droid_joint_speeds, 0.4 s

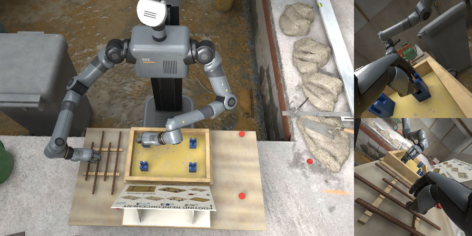R joints 23 53 -7 77 106 -94 -83, 527 -349 248, 0 26 -97, 0 97 26, 23, tips 17 27 124, 25 67 125, 6 67 125, -13 40 66. L joints 27 33 -47 114 77 -53 -33, 423 -92 244, -9 -38 -92, -4 92 -38, 20, tips 16 -29 123, 25 -64 125, 6 -65 125, -13 -42 58. Torso joints 583. Base. Camera 966 120 1609, -45 -2 -89, -3 100 -1

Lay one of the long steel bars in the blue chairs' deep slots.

[-0.01, -0.03, -0.02, -0.02, -0.03, 0.02, -0.04, 0.76, 0.000, 0.000, 0.000, 0.000, 0.000, 0.000, 0.000, 0.000, 0.000, 0.000, 0.000, 0.000, 0.00, 0.01, 0.00, 0.01, 0.00, 0.00, 0.01, 0.82, -0.002, 0.005, 0.000, 0.000, -0.007, 0.001, 0.000, -0.009, 0.004, 0.000, -0.001, -0.001, 0.000, 0.000, 0.000, 0.000]
